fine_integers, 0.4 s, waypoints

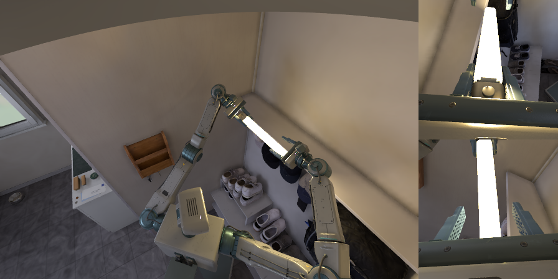R 449 -330 1763, 67 70 -26, 73 -53 44, 72. L 548 -168 1794, -19 -76 -62, -72 53 -44, 38. Camera -187 -228 2445, 64 24 -73, 29 -96 -6
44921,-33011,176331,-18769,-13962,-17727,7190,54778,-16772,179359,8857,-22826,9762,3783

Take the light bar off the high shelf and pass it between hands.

45295,-32674,176160,-18769,-13958,-17720,7190,54918,-16861,179415,8842,-22739,9818,2800
